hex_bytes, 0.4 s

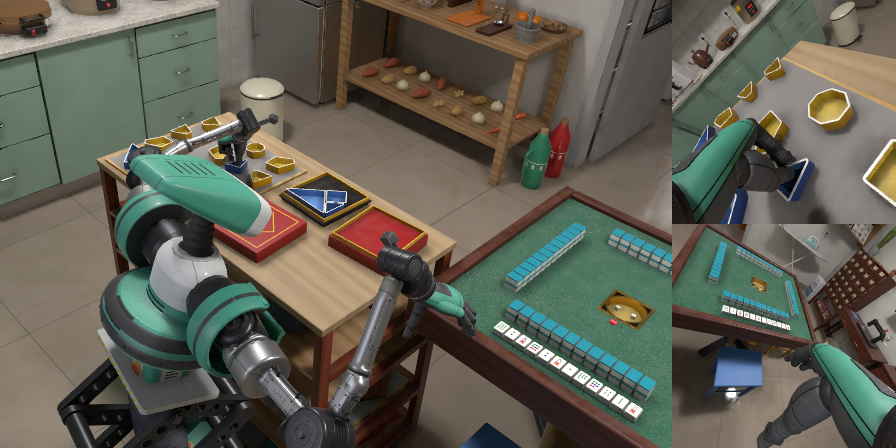R 252 935 967, 0 100 1, 96 0 27, 96, tips 15 -12 123, 21 106 124, 4 106 125, -13 107 122, -28 104 102. L -253 1156 1926, 0 100 1, 60 0 -80, 0, tips 14 -40 125, 24 -51 126, 6 -55 125, -10 -40 63, -21 -40 57. Base. Camera 1194, 4 58 81, 100 -6 0

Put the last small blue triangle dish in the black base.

800800800800800800000800800800800800800800800800800800800800800800957A235B67F8803A90FFF80480D8088057FE7F48008008008017FF7D38048057F1800800800
